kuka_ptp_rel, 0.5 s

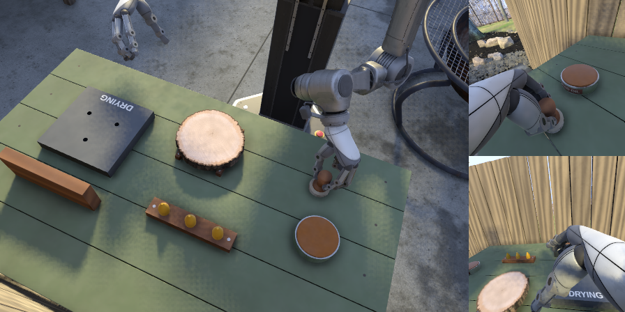R joints -24 69 -17 133 -12 -13 112, 445 -287 208, 32 69 -65, 94 -17 29, 104, tips 9 -10 133, 25 112 135, 7 113 135, -11 113 131. L joints 3 11 -30 113 -29 -97 100, 527 229 47, 33 -14 -93, -38 -92 0, 19, tips 15 -32 134, 26 -66 135, 7 -67 135, -11 -44 71. Torso joints 794. Base. Camera 999 162 791, -50 -18 -85, -41 91 4

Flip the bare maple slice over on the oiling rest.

L: PTP_REL {A1 0.22, A2 -0.13, A3 0.10, A4 0.48, A5 -0.03, A6 -0.60, A7 -0.42}
L: GRIP(1.7)
L: SET_thumb({thumb_x 0.5, thumb_y -8.1, thumb_z -2.2})
L: SET_index({index_x -0.2, index_y 3.4, index_z -1.3})
L: SET_middle({middle_x -1.1, middle_y 3.1, middle_z -0.8})
L: SET_ring({ring_x 0.0, ring_y -0.1, ring_z -3.8})
